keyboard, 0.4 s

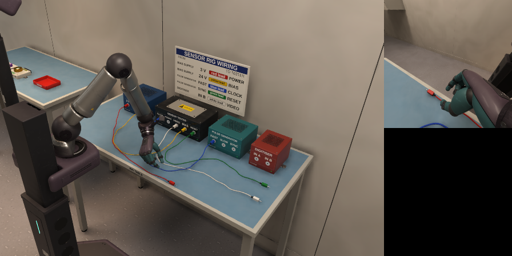R -120 994 1282, 52 83 -21, -38 0 -92, 14, tips 15 27 124, 15 67 125, 6 43 74, -10 40 66, -22 39 59. Base. Camera 1077, 2 53 85, 100 -3 0

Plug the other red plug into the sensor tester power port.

> d14 f22 s19 e2
